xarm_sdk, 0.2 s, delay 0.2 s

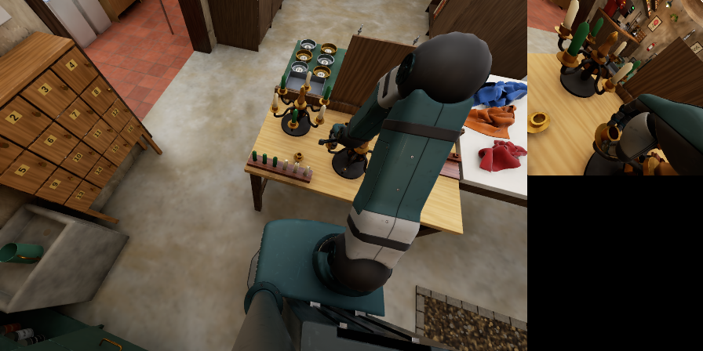R 549 -19 155, 2 -4 -100, 100 -2 2, 21, tips 15 29 124, 24 66 125, 7 65 125. Base. Camera 0 184 886, 43 8 -90, 17 -98 0
arm.set_servo_cartesian([549.0, -18.6, 155.1, 178.8, 2.0, 88.8])
arm.set_gripper_position(185)
arm.move_thumb(15.3, 29.3, 123.8)
arm.move_index(23.8, 65.6, 125.0)
arm.move_middle(6.6, 65.0, 124.8)
base.move(0.0, 0.0, 0.0)

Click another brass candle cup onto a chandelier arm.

arm.set_servo_cartesian([548.5, -18.2, 139.1, 178.8, 2.0, 88.8])
arm.set_gripper_position(54)
arm.move_thumb(17.1, 47.4, 118.3)
arm.move_index(22.0, 56.0, 122.3)
arm.move_middle(6.2, 56.4, 121.8)
